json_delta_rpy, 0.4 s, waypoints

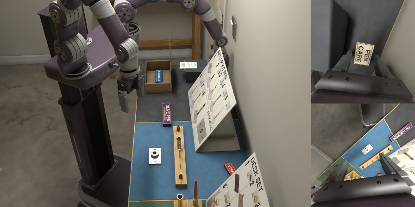R 358 -219 300, 0 0 -100, 0 100 0, 94. L 444 432 29, 0 0 -100, 84 53 0, 65. Base. Camera 1013 -1063 1153, -42 65 -63, 86 51 -6

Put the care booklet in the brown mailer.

{"right": {"position": {"x": -0.3, "y": -0.2, "z": 0.0}, "rotation": {"roll": 0.0, "pitch": -0.1, "yaw": 0.0}}, "left": {"position": {"x": -0.3, "y": 0.2, "z": -17.6}, "rotation": {"roll": 0.1, "pitch": -0.2, "yaw": 0.0}}, "base": {"forward": 0.1, "left": -0.2, "turn_left": 0.0}}
